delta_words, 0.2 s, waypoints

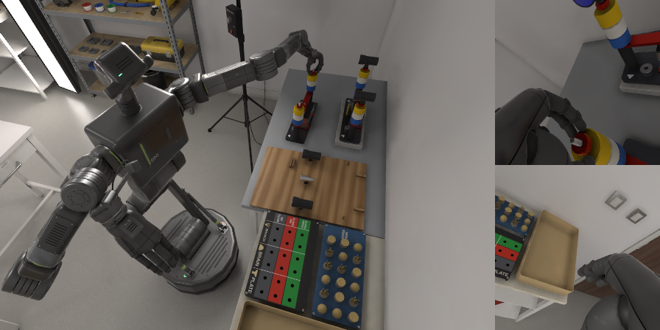R -252 676 279, 0 100 -1, 84 0 -54, 96, tips 15 -12 123, 21 106 124, 4 106 125, -13 107 122, -28 104 102. L 291 898 1282, 0 100 -1, -87 -1 -50, 30, tips 16 -24 124, 23 -70 125, 6 -69 125, -10 -41 60, -22 -40 55. Base. Camera 1126, -4 79 61, 100 5 0

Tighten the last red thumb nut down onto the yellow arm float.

R down 1 near 1 tipaway 0 L right 1 ccw 22 open 1t499500500i501500500m500500500r500500503l500501504 B500500500
